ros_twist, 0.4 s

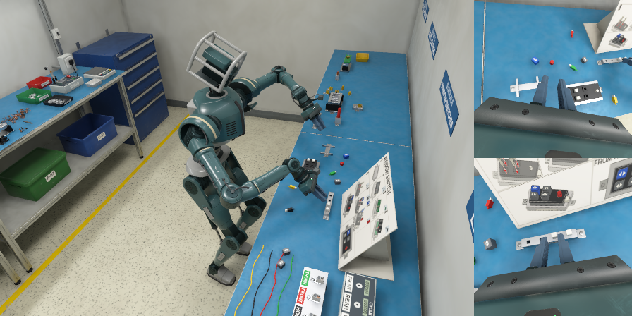R 591 -98 59, 71 9 -70, 13 -99 0, 20. L 466 274 178, 66 -16 -73, -22 -98 2, 20. Base. Camera 823 -1228 1101, -41 70 -59, 89 46 -6

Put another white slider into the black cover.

right_twist: {linear: {x: 0.005, y: 0.001, z: -0.004}, angular: {x: 0.01, y: -0.02, z: -0.01}}
right_gripper: {position: 0.020}
left_twist: {linear: {x: 0.002, y: 0.007, z: -0.001}, angular: {x: 0.00, y: 0.00, z: 0.00}}
left_gripper: {position: 0.020}
cmd_vel: {linear: {x: 0.000, y: 0.000}, angular: {z: 0.000}}
